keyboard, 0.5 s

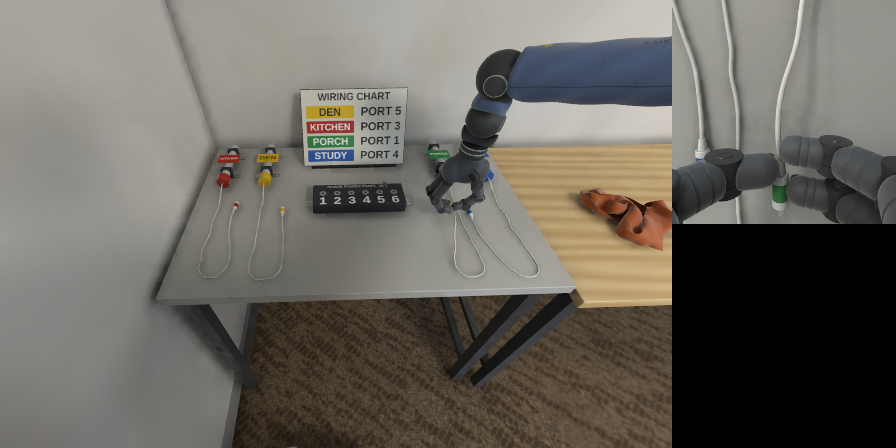R 313 582 600, -2 100 -1, -100 -2 3, 2, tips 0 -15 159, 15 6 160, -15 13 160. Camera 621, 0 73 68, 100 0 0

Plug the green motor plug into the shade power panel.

> a59 r52 k11 e19 j17 x2 thumb 0 1 -1 index 0 -2 -1
